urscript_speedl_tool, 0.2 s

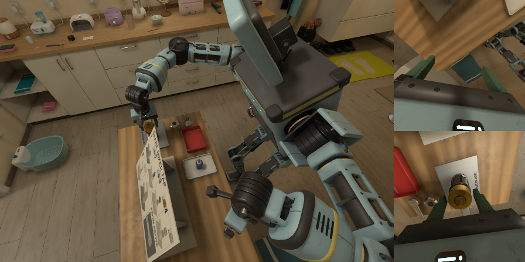R -260 700 564, 0 100 1, -96 0 -30, 62. L 103 586 120, 0 100 0, 57 0 82, 110. Base. Camera 825, -2 80 60, 100 3 0

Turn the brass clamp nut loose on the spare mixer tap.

speedl(in_tool([0.003, 0.003, 0.002, -0.01, -0.03, 2.24]), a=5) # right
rq_move(110) # right
speedl(in_tool([0.000, 0.000, 0.000, 0.00, 0.00, 0.00]), a=5) # left
rq_move(0) # left
set_base([0.000, 0.000, 0.00])
